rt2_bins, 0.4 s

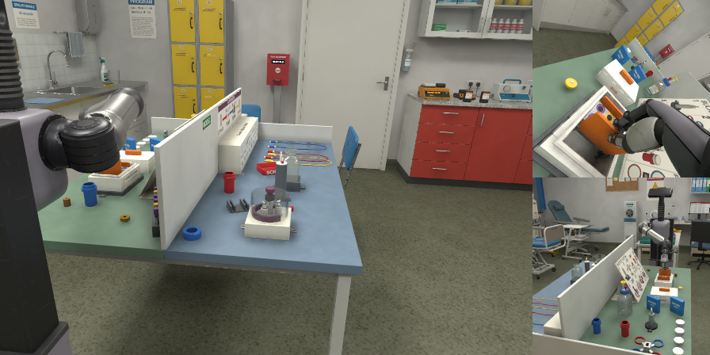R 622 107 122, 1 -1 -100, 100 -8 1, 0, tips 13 32 105, 21 44 106, 6 45 105, -8 32 50. Base. Camera -662 -598 560, 94 8 -34, 10 -99 3

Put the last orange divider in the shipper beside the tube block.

0 127 128 121 128 128 128 255 128 128 128 128 128 128 128 128 128 128 128 128 128 128 128
